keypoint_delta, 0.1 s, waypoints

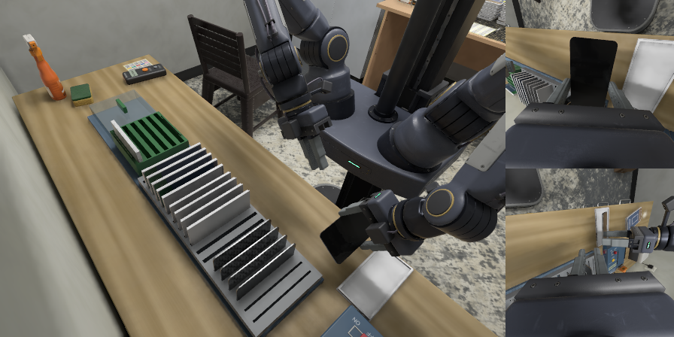R 152 468 457, 40 77 -49, 49 -64 -59, 16. L 227 542 339, -34 85 41, 54 53 -65, 72. Base. Camera 1449, 1 73 68, 100 -2 0

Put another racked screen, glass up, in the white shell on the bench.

R412498519473521535478533528 L508526489547501442540558451 B500500500
